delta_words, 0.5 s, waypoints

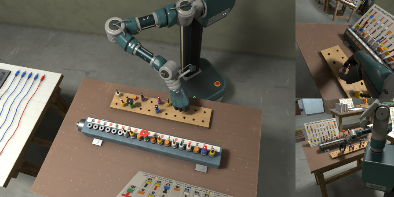R 52 1039 508, 17 99 4, 24 0 -97, 8, tips 15 29 125, 15 61 126, 6 43 74, -10 40 66, -22 39 60. Base. Camera 1874, -12 87 47, 99 13 0

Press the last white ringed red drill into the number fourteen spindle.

R up 12 away 1 close 8t503530488i505471486m500500495r500500495l502501496 B500500500
